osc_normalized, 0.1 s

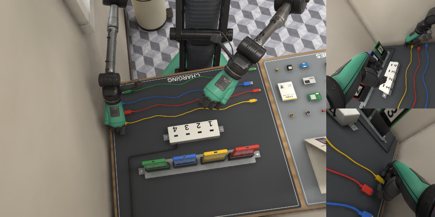R 477 -300 -4, 5 -17 -98, 96 26 0, 14, tips 17 26 106, 17 67 107, 6 43 74, -10 40 66, -21 39 60. L 429 26 188, 7 -24 -97, -81 55 -20, 13, tips 15 -27 125, 15 -66 126, 6 -44 74, -10 -40 66, -22 -39 59. Base. Camera 771 2 1021, -34 -13 -93, -10 99 -10

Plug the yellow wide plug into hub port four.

[0.000, 0.000, 0.000, 0.000, 0.000, 0.000, 0.84, 0.000, 0.009, 0.000, 0.000, -0.009, 0.000, 0.000, 0.000, 0.000, 0.000, 0.000, 0.000, 0.000, 0.000, 0.000, 0.000, 0.000, 0.000, 0.000, 0.000, 0.000, 0.74, 0.000, 0.000, 0.000, 0.000, 0.000, 0.000, 0.000, 0.000, 0.000, 0.000, 0.000, 0.000, 0.000, 0.000, 0.000, 0.000, 0.000, 0.000]
